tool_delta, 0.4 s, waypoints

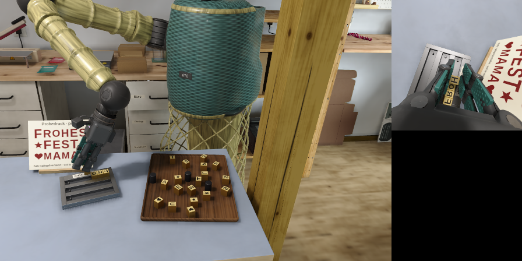R -320 539 783, -45 87 -21, -40 1 92, 21. Base. Camera 1460, 2 47 88, 100 -4 0

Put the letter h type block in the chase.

R498500502500500500479 B500500500
